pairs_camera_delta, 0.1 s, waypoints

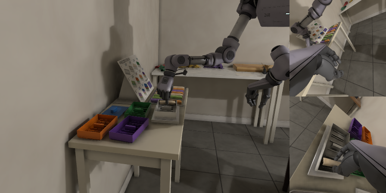R 127 25 1294, 3 86 51, -45 46 -76, 6, tips 15 32 124, 22 60 125, 5 45 64, -12 42 57, -28 39 52. L 507 36 1037, -2 95 32, 49 29 -82, 22, tips 15 -28 124, 22 -65 126, 5 -65 125, -11 -40 66, -27 -38 59. Base. Camera 455, 0 -96 -29

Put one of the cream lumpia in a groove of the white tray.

R: position x=+0 y=+8 z=+2 rotation rx=-0.1 ry=+0.0 rz=+0.2 grip=-6 thumb thumb_x=+1 thumb_y=+6 thumb_z=-2 index index_x=-1 index_y=-6 index_z=-2 middle middle_x=+0 middle_y=+0 middle_z=+0 ring ring_x=+0 ring_y=-1 ring_z=+1 little little_x=+0 little_y=+0 little_z=+0 | L: position x=+0 y=+0 z=+0 rotation rx=+0.0 ry=-0.1 rz=-0.2 grip=-1 thumb thumb_x=+1 thumb_y=-1 thumb_z=+0 index index_x=+0 index_y=+0 index_z=+0 middle middle_x=+0 middle_y=+0 middle_z=+0 ring ring_x=+0 ring_y=+0 ring_z=+0 little little_x=+0 little_y=+0 little_z=+0 | base forward=+0 left=+0 turn_left=+0.0
